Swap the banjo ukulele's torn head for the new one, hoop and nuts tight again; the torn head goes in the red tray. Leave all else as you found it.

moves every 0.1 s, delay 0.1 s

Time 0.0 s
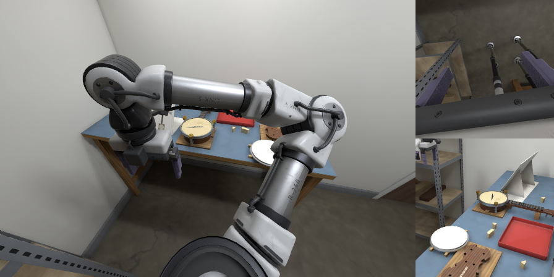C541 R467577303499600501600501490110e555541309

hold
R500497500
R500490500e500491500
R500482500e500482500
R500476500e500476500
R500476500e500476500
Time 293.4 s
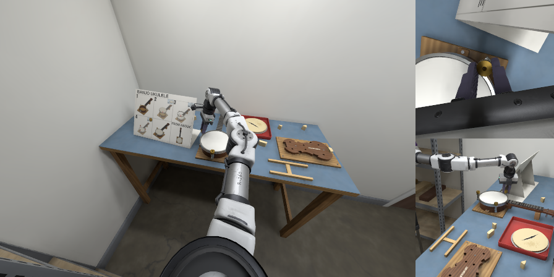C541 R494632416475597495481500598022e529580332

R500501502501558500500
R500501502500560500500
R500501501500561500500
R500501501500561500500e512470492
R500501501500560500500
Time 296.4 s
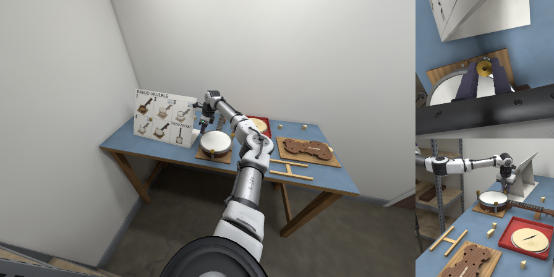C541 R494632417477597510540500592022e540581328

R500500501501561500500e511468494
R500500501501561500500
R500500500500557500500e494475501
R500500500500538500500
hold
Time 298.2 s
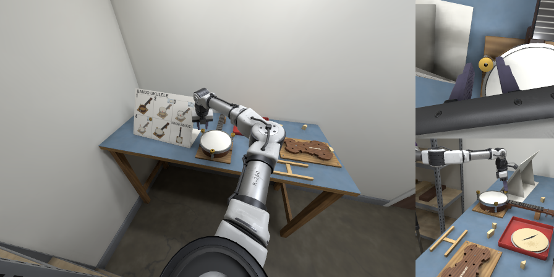C541 R494624416498596526600500508035e545567325

R529468468
R526473470
R522480475499500500500
R514487484
R507494493
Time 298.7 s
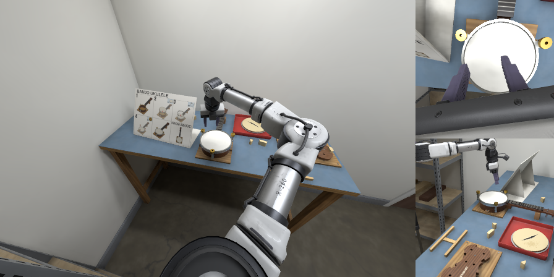C541 R507608402498596527600500508050e560558312

hold
hold
hold
hold
hold
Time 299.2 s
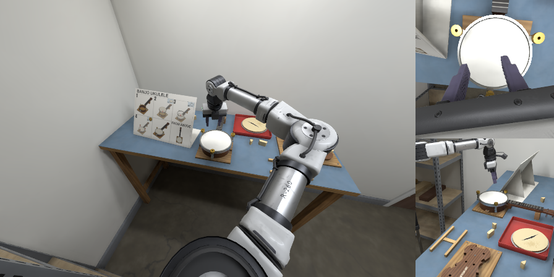C541 R509607400498597526600500508050e561557311

hold
hold
hold
hold
hold
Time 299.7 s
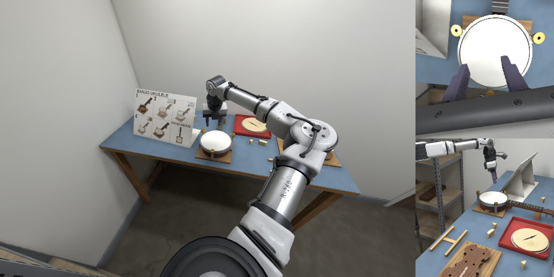C541 R509607400498597526600500508050e561557311

done
